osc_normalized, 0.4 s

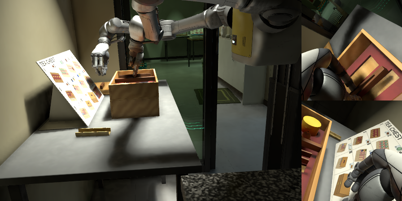R 724 -239 152, 3 9 -100, 34 93 9, 19, tips 16 33 134, 26 68 136, 7 68 135, -11 43 71. L 560 -184 148, 25 14 -96, -2 99 14, 2, tips 16 -36 134, 17 -61 136, 7 -49 68, -11 -47 60. Base. Camera 489 986 372, 0 -95 -30, -100 1 -5

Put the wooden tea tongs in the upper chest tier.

[0.000, 0.000, 0.000, 0.000, 0.000, 0.000, 0.63, 0.000, 0.000, 0.000, 0.000, 0.000, 0.000, 0.000, 0.000, 0.000, 0.000, 0.000, 0.000, 0.005, 0.001, -0.045, 0.006, 0.007, -0.006, 1.00, 0.000, 0.000, 0.000, 0.000, 0.000, 0.000, 0.000, 0.000, 0.000, 0.000, 0.000, 0.000, 0.000, 0.000, 0.000]
